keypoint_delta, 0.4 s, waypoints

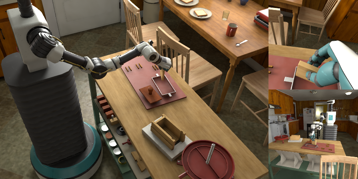R 190 1116 1357, -4 94 34, 99 0 11, 8, tips 15 33 125, 24 56 126, 6 56 126, -10 41 58, -22 41 53. Base. Camera 1244, 0 69 72, 100 -1 0

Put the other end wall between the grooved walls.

R500500504507500500492500498t501509498i499496499m500495498r500500500l500500500 B500497489
